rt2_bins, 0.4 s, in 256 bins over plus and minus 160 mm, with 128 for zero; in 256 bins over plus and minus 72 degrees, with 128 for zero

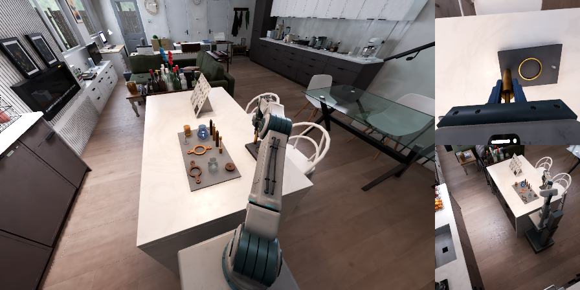R 641 -376 114, 0 0 -100, -100 -2 0, 22. Base. Head -19 42. Camera 2 122 714, 70 -24 -67, -32 -95 0

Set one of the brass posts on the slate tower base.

0 128 128 129 128 127 47 254 128 128 128 128 128
